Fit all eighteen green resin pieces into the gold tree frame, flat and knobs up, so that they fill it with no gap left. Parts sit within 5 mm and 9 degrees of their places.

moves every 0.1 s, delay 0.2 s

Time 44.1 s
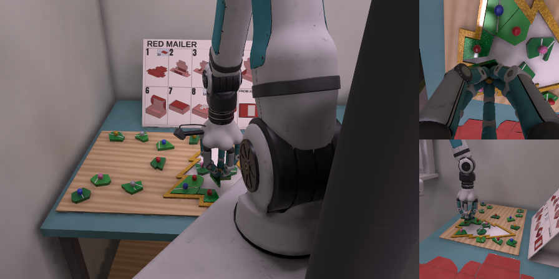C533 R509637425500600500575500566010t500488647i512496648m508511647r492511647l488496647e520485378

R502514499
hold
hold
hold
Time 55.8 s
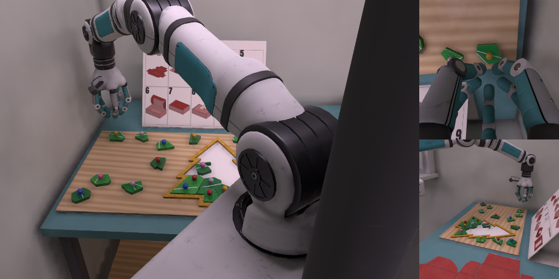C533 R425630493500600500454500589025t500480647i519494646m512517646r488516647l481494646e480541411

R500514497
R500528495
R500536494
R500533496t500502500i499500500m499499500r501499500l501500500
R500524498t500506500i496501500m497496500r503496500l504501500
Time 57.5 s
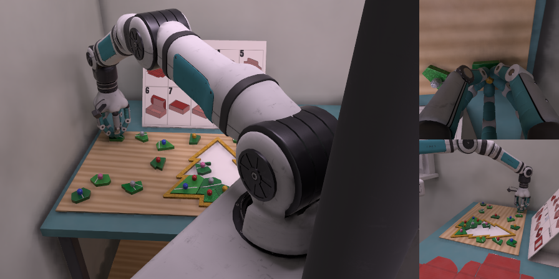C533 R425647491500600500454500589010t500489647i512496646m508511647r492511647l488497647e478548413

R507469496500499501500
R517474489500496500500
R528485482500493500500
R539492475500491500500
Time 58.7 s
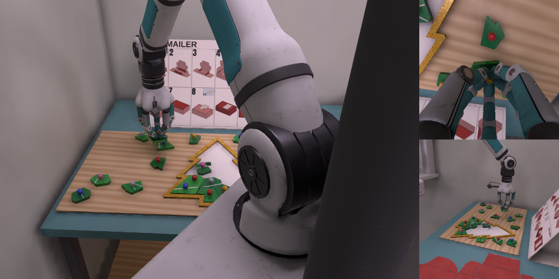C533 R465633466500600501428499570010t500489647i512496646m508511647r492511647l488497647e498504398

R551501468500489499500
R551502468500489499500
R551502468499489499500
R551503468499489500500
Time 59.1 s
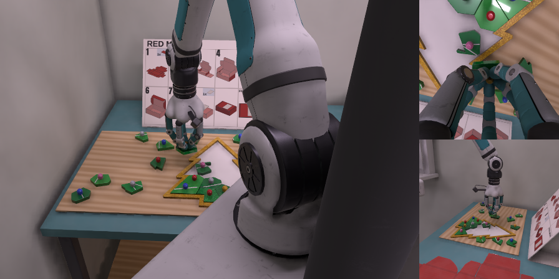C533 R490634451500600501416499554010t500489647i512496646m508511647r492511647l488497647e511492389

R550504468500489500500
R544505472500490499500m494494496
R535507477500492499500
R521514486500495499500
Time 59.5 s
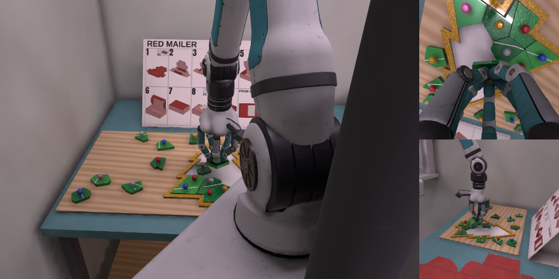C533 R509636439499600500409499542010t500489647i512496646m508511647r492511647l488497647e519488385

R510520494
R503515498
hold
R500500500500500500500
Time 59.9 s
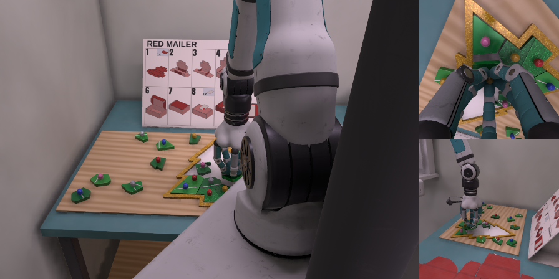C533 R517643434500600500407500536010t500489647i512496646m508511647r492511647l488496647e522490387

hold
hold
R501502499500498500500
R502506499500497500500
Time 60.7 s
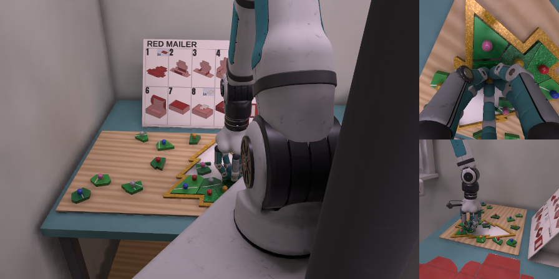C533 R517646434500600500406500533010t500489647i512496646m508511647r492511647l488496647e522492390

R502502498
R501501499
hold
hold
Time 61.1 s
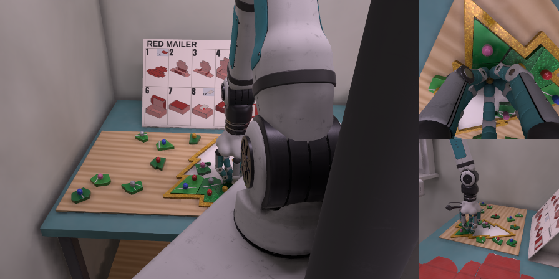C533 R518648433500600500406500533010t500489647i512496646m508511647r492511647l488496647e522492391

Rt500504498i497501498m496496497r504495497l505502497
Rt500501499i499500499m498498499r501498499l502501499
R500500500500499500500t500499500i501500500m500501500r500501500l499500500
hold
Rt500499500i501500500m501501500r499501500l499500500
R500499499m501501500r499501500l499500500
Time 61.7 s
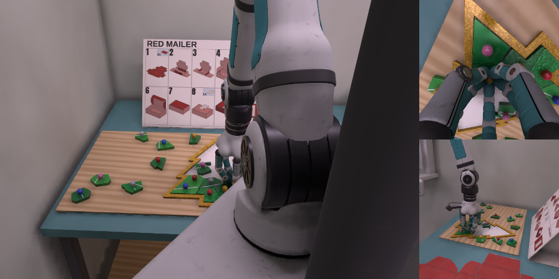C533 R518648433500600500405500532012t500487648i513496646m509512648r491512648l487496647e522492392

R500497499t500497500i503499500m502503500r498503500l497499500
R501494499t500494499i505498500m503504499r497504499l495498499
R501487499t500495499i504498500m502503499r498503499l496499499
R500479500500501500500t500499499i500499500m499499499r501499499l500500499
R495471502500504500500t500498500i502499500m500501500r500501500l498499500
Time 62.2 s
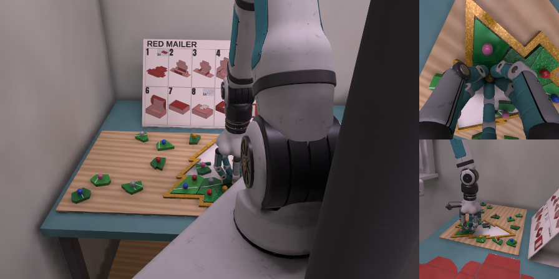C533 R518646433500600500405500532020t500483647i517495646m511515647r489515647l484495647e522492391

R489467504500508500500t500498500i502499500m501501500r499501500l497499500
R482475507500512500500t500497500
R476485511500516500500
R468492515499521500500
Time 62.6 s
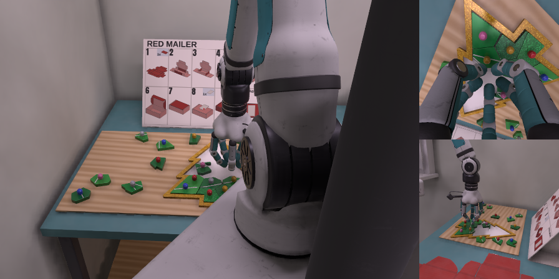C533 R514634435500600501409500540023t500481647i519494646m511516647r489515647l482494646e522486381

R461494517499526500500
R458496518500528501500
R458497519501528501500
R459499518500528501500
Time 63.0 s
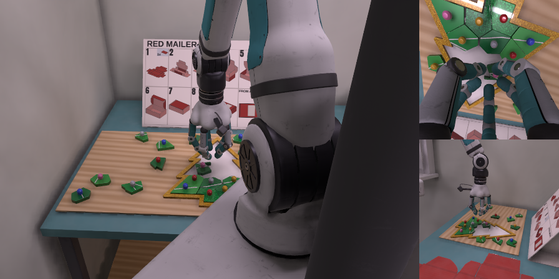C533 R500631441501600500427501568025t500479647i519493646m512516647r488516647l480494646e517487381

R459501518500528501500
R459503519500528501500
R460504518500527500500
R465506515501524500500
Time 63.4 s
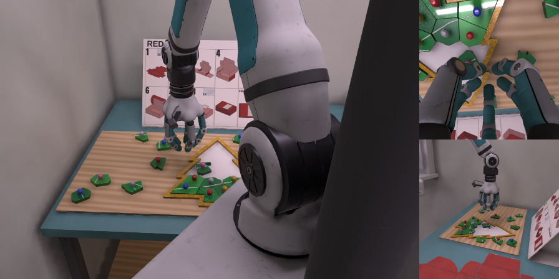C533 R479631450500600500466501594025t500479647i519493646m512516647r488516647l480494646e507493388

R472506512501519501500
R481497509501514501500
R487488506500510501500
R494489503
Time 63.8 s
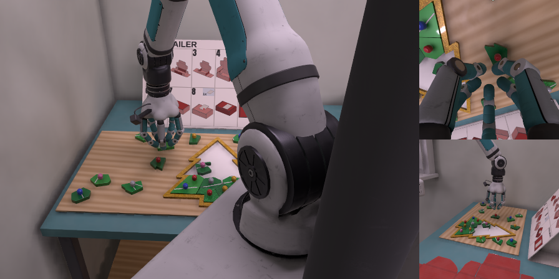C533 R466633456501600500494500600025t500479647i519493646m512516647r488516647l480494646e500498392

hold
hold
R499514497
R497529495
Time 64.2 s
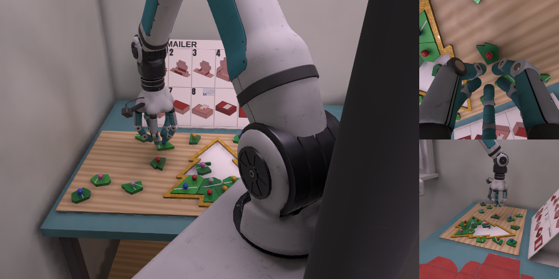C533 R465630457500600500499500600025t500479647i519493646m512516647r488516647l480494646e500498392

R497536495
R498533497t500502500i499501500m499499500r501499500l501500500
R500524498t500505500i496502500m497496500r503496500l504501500
R501513499
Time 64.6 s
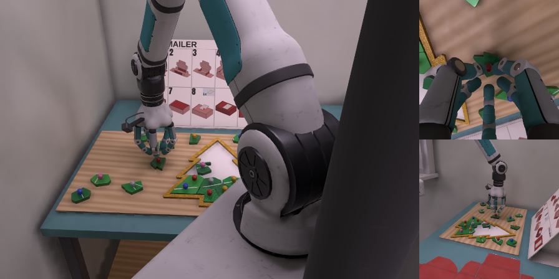C533 R463644455500600500499500600025t500480647i519493646m512516647r488516647l480494646e496504397

R501505499t500505500i496501500m497496500r503496500l504501500
Rt500505500i495501500m497496500r503496500l504501500
Rt500505500m497496500r503496500l504501500
Rt500505500i495502500m497495500r503495500l504501500
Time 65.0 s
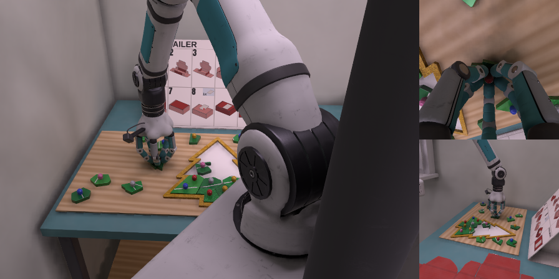C533 R463648455500600500499500600015t500485647i516495646m509513647r491512647l484495646e495506399

Rt500500499i495502500m499499499r501499499l505502500
Rt500500499i499500500l505502500
Rt500505497i495502497m496494496r505494496l504501497
R500499500t500507497i494502496m495493496r506492496l505501496
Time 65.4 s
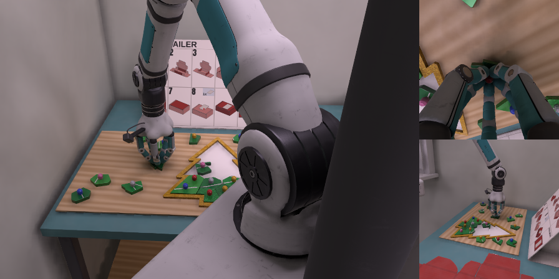C533 R463648455500600500499500600011t500487647i512496648m508511648r492511648l487496647e495506399

R500493500
R501486499r505493496l505502497
R504476499
R508469498500498500500r505494496
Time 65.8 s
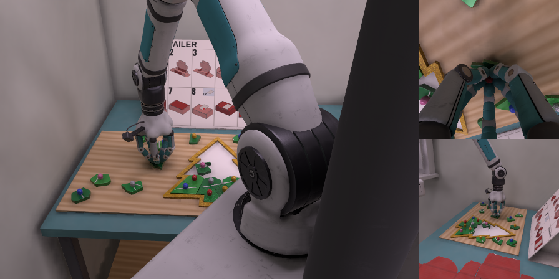C533 R463645455500600500499500600010t500487647i512496647m508510647r492510648l488496646e496505398

R520474496500494500500
R533484494500490500500
R547491491500487500500
R555494489500484500500
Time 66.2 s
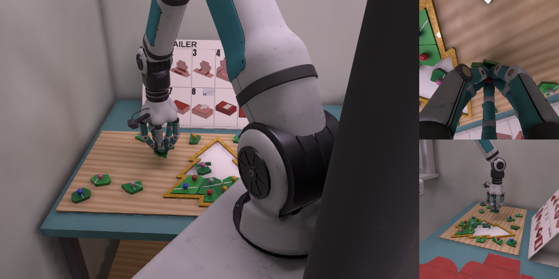C533 R469636454500600500493500600010t500488647i512496647m508510647r492510648l488496646e500499393

R559497488500482499500
R559499488500482499500
R559502488500482499500
R558504488500483500500
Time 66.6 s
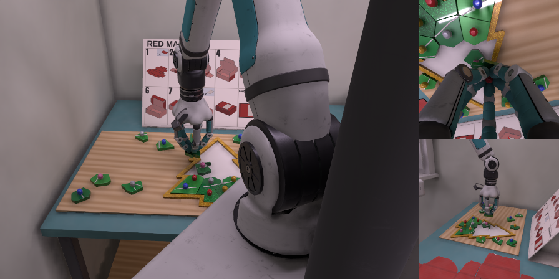C533 R495634449500600500466500594010t500488647i512496647m508510647r492510648l488496646e514491388

R550506489500485499500
R539509491500488499500
R523516495500493499500
R511521498500497499500
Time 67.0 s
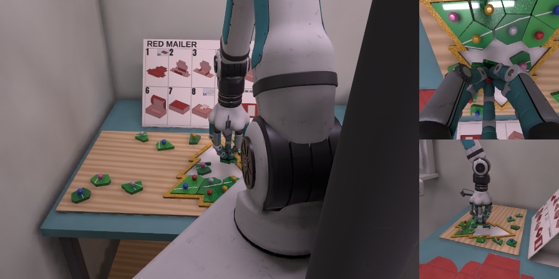C533 R515636445499600500447499585010t500488647i512496647m508510647r492510648l488496646e521490387

R504515499
R501505499
R500499499500500500500t500505498i493502496
hold
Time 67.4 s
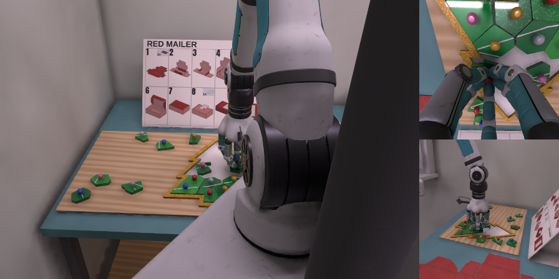C533 R520643445500600500443500582010t500488647i512496647m508510647r492510648l488496646e524493392

R500499500
hold
R500500499500496500500
R500501499500493500500
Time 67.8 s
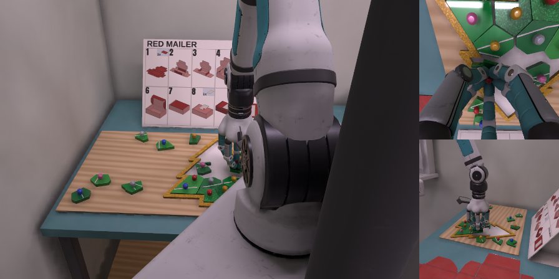C533 R520643445500600500443500582010t500488647i512496647m508510647r492510648l487496647e524493392

R500503499500495500500
R501505499
R501507499
R501508499
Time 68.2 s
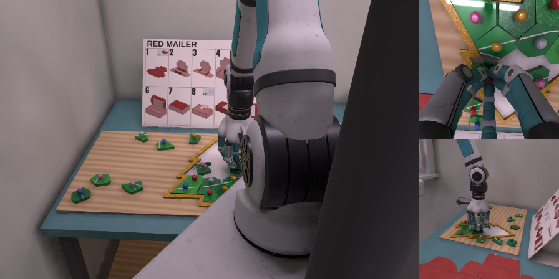C533 R519644444500600500438500578010t500488647i512496647m508510647r492510648l487496647e524493393

R502506499
R503504498
R502502498
R501501498
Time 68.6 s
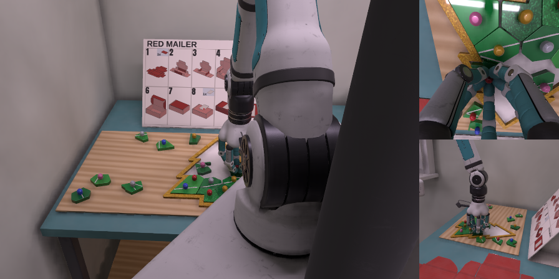C533 R520647444500600500438500578010t500488647i512496647m508510647r492510648l487496647e524495395

Rm496495497r505493496
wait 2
Rt500502499i497501498m498497499r503497498l503501499
R500500499500499500500t500499500i499500500m500499500r501500500l501500500
Ri501500500m500501500r500501500l499500500
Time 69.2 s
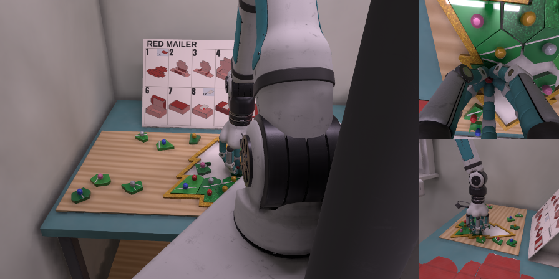C533 R520648444500600500438500578010t500487647i512496647m508511647r492510648l487496647e524495396

Rt500499500m500501500r499501500
Ri501500500m501501500l499500500
R500499499t500499500i501499500r499501500l498500500
R500497499t500495500i504498500m503504499r497505500l495499500
R500494500t500496499i504499499r497505499
R501487500m502503499r498503499l497499500
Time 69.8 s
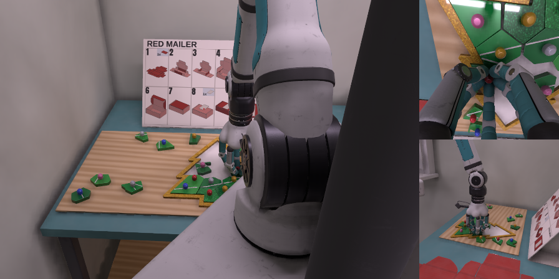C533 R520648444500600500437500578013t500486648i514495647m509512648r491512648l486495647e524495396

R500479499t500500499i501500500m500500499r500500499l501500500
R493471499t500498500i503499500m501502500r499501500l498499500
R485468498
R476475497500499500500l498499500
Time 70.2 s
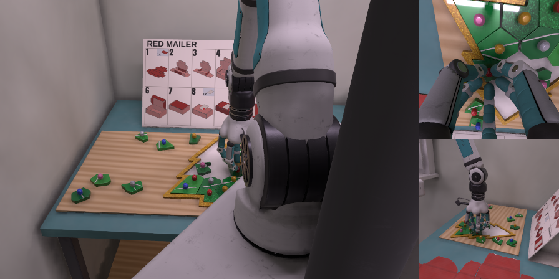C533 R520643444500600500437500578021t500482647i517494646m511515646r489515647l482494647e524492392

R468486497500498500500t500499500
R458493497500498500500
R449495497500497500500
R445495497500497501500
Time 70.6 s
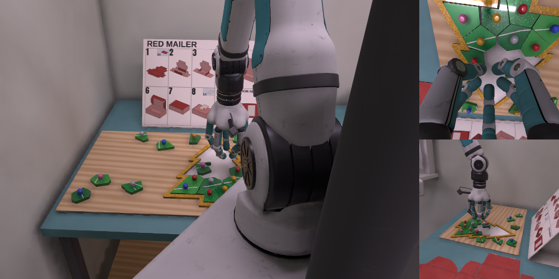C533 R511632443500600500436500577024t500480647i519494646m512516647r488516647l481494647e520488384

R444496496500497501500
R445497496500497501500
R445498496500497501500
R445499496500497501500
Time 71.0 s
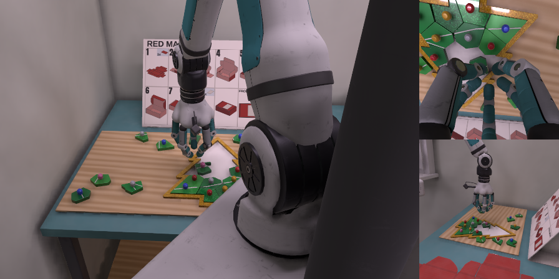C533 R488631442501600500433500574025t500480647i520494647m512516647r488516647l481494647e511488382

R445500497500497501500
R445501497500497501500
R445502496500497501500
R445503496500497501500
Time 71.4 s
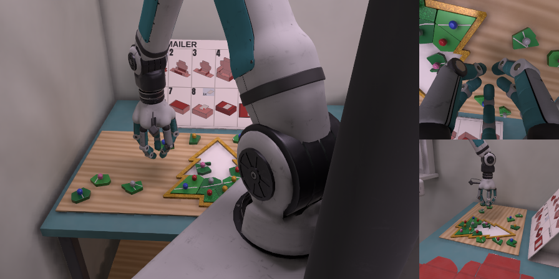C533 R463630440501600500430500571025t500480647i520494647m512516647r488516647l481494647e500492383

R447504496500497501500
R455505497
R464505498500498501500
R474497498
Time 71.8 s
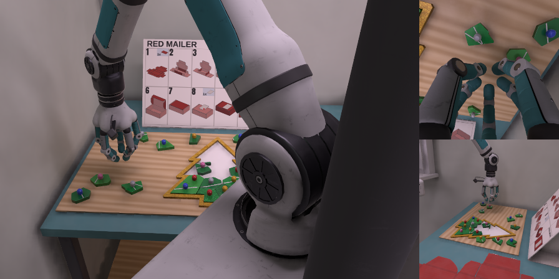C533 R440632439501600500427500568025t500480647i520494647m512517647r488516647l481494647e488498384

R482488499
R491489499
hold
hold
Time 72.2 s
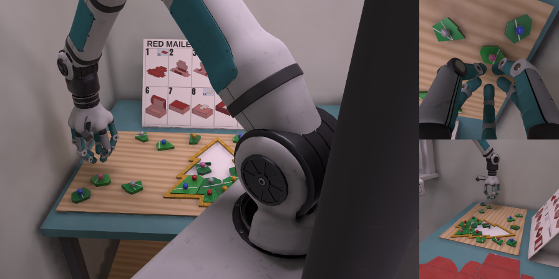C533 R427631438500600500426500567025t500480647i520494647m512517647r488516647l481494647e483502384

hold
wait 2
R502499500
hold
hold
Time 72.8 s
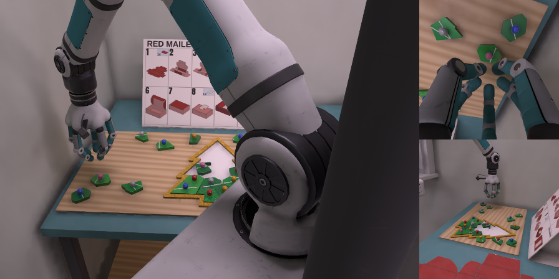C533 R426630438500600500426500567025t500480647i520494647m512517647r488516647l481494647e483502384

hold
R501513497
R502528495
R502536495
R501533497500500500500t500502500i499501500m499498500r502498500l502501500
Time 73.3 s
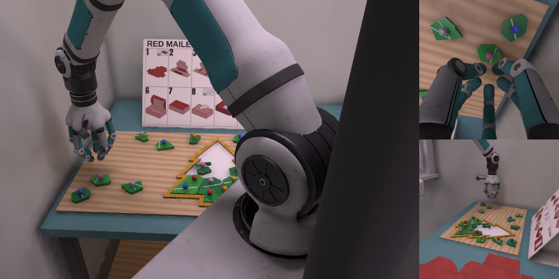C533 R426632437500600500426499567025t500480647i520494647m512517647r488516647l481494647e482502384

R501523498t500505500i495502500m497496500r504495500l505502500
R501513499t500505500m497496500
R501505500t500505500i495501500m497495500r504495500l506502500
R501501500t500505500i495501500m497495500r504495500l506502500
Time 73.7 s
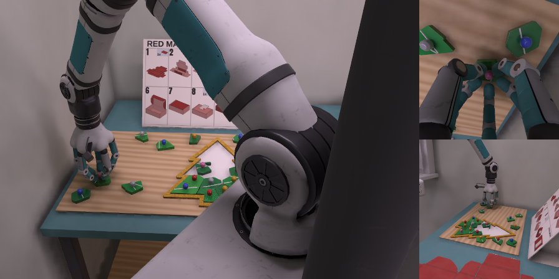C533 R426646436500600500426500567021t500482647i519494647m511515647r489515647l482494647e477509388

Rt500505500i495501500m497495500r504495500l506502500
Rt500501500i495502500m496495500r501498499l506502500
Rt500503498i497501498m497496497r503495497l505501497
Rt500505497i494502496m495494495r505493495l507502495
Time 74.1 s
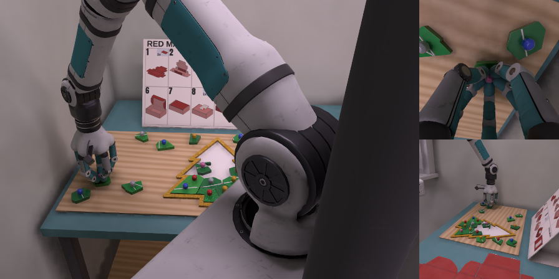C533 R426648436500600500426500567011t500487648i514495647m508511648r493511648l488496648e477510388

hold
R501499500m496495496
R501493500
R501486500
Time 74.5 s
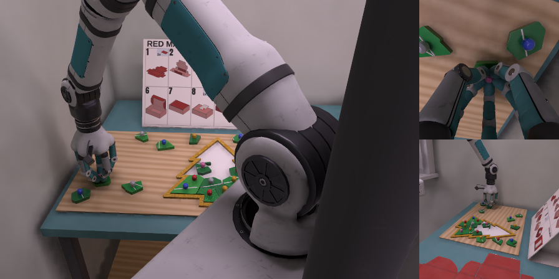C533 R426648436500600500426500567009t500487647i513496647m508510647r493510648l488496647e477510388

R504476500500498500500
R509470500500496500500
R521474502500490500500
R534485503500484500500
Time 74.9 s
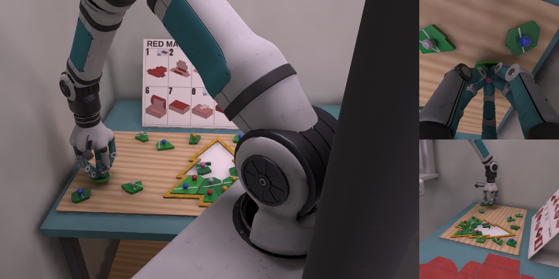C533 R427641436500600500424500565010t500487647i513496647m508510647r493510648l488496647e481504386

R547492504500477500500
R556493505500472500500
R560494505500470500500
R561496505500470499500
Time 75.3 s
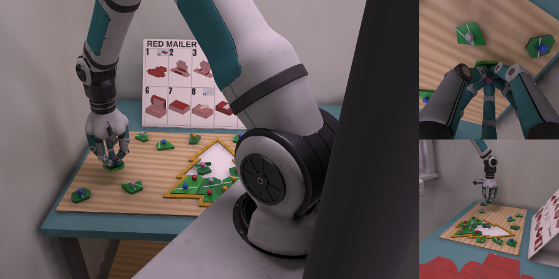C533 R440635437500600500412500547010t500487647i513496647m508510647r493510648l488496647e488499384

R561498504500470499500
R561499504500469499500
R561500505500469499500
R560502505500470499500
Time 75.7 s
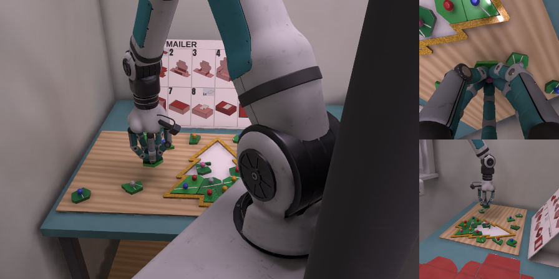C533 R466633439499600500400499505010t500487647i513496647m508510647r493510648l488496647e501492384

R560504505500470499500
R559505504500470499500
R551506504500474500500
R540508502500479500500
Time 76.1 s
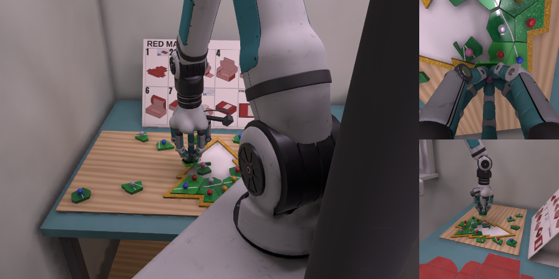C533 R495635442500600500410500456009t500487647i513496647m508510647r493510648l488496647e515489385

R525515502501487499500
R511520501501494499500
R503515500
hold
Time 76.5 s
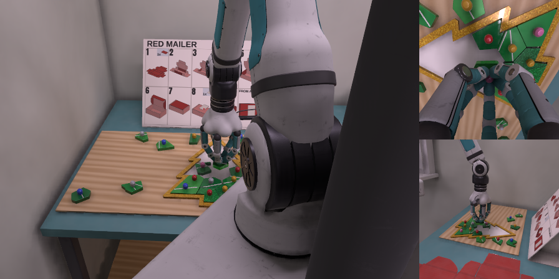C533 R509640443499600500425499434009t500487647i513496647m508510647r493510648l488496647e519492390

hold
hold
hold
hold
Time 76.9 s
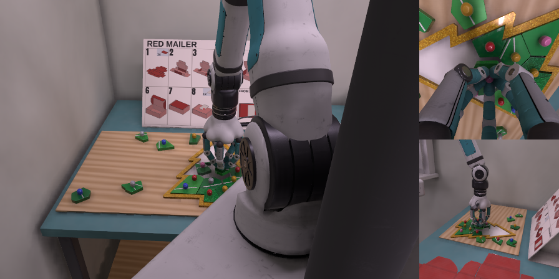C533 R510643443500600500425500433009t500487647i513496647m508510647r493510648l488496647e519493391

hold
R499499499
hold
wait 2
R501503500500499500500
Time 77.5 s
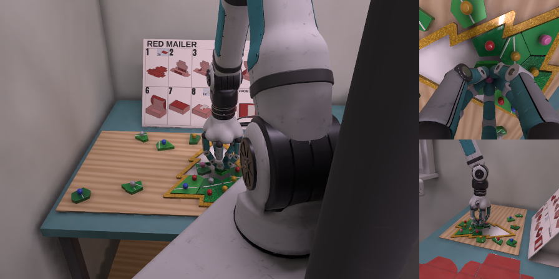C533 R509643443500600500425500433009t500487647i513496647m508510647r493510648l488496647e519493391

R500507500500498500500
R500509499500498500500
R500508499
R502506498
